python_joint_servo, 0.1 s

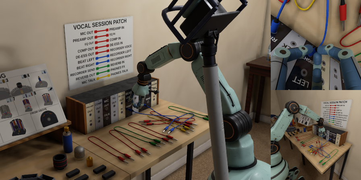R joints 5 20 90 3 42 -106, 576 -45 82, 27 -1 -96, -16 99 -5, 8, tips 0 -15 144, 10 6 144, -6 7 144. Torso joints 131. Base. Camera -597 1187 782, 65 -68 -33, -72 -69 0
arm.servo_j([0.085, 0.357, 1.564, 0.048, 0.739, -1.847])
arm.gripper.move(0.008)
arm.move_thumb(0.000, -0.015, 0.144)
arm.move_index(0.010, 0.006, 0.144)
arm.move_middle(-0.006, 0.007, 0.144)
torso.move(0.131)
base.move(0.000, 0.000, 0.000)

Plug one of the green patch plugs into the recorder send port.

arm.servo_j([0.136, 0.345, 1.516, 0.049, 0.925, -1.643])
arm.gripper.move(0.020)
arm.move_thumb(0.000, -0.018, 0.146)
arm.move_index(0.016, 0.009, 0.146)
arm.move_middle(-0.014, 0.010, 0.145)
